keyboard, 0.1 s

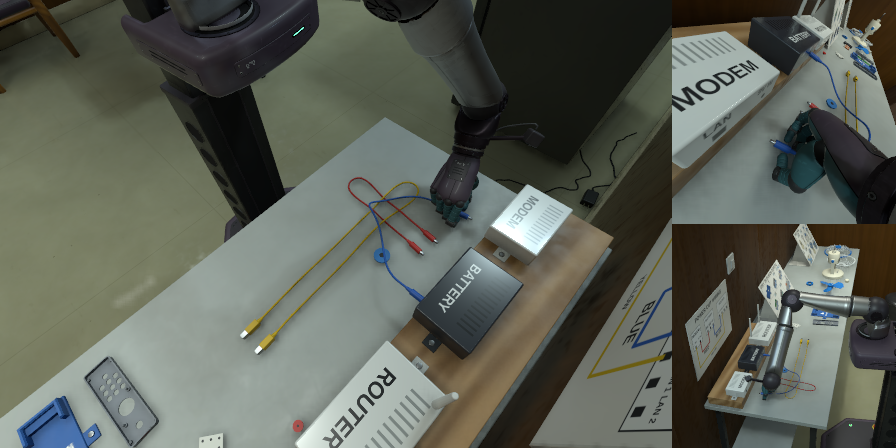R 219 625 399, 16 98 -11, -58 0 -81, 9, tips 17 30 106, 18 65 107, 6 44 74, -10 40 66, -22 39 59. Base. Camera 621, -6 85 53, 100 7 0

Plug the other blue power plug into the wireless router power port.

> index 0 0 1
